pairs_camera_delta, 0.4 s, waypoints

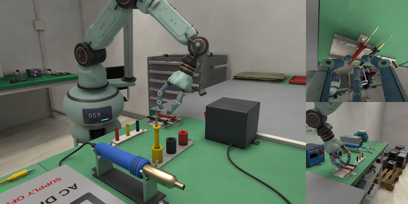R 54 26 806, -44 88 16, -60 -16 -78, 28, tips 0 -22 147, 19 11 147, -19 11 147. Base. Camera 288, -3 -97 -26

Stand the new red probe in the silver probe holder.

position x=-5 y=+24 z=-1 grip=+1 thumb thumb_x=+0 thumb_y=+0 thumb_z=+0 index index_x=+0 index_y=+0 index_z=-1 middle middle_x=+0 middle_y=+0 middle_z=+0
